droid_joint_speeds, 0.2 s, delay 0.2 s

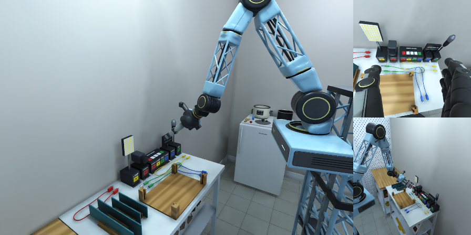R joints 5 28 13 138 53 -42 57, 659 -57 340, 63 -40 -67, -41 -90 16, 152, tips 0 -92 176, 30 90 178, 0 90 178, -30 90 178. Torso joints 756. Camera 382 921 710, 27 -92 -28, -96 -29 1

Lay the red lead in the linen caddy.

[-0.13, 0.44, 0.12, -0.21, -0.11, -0.30, 0.38, 0.00, 0.000, 0.000, 0.000, 0.000, 0.000, 0.000, 0.000, 0.000, 0.000, 0.000, 0.000, 0.000, 0.000]
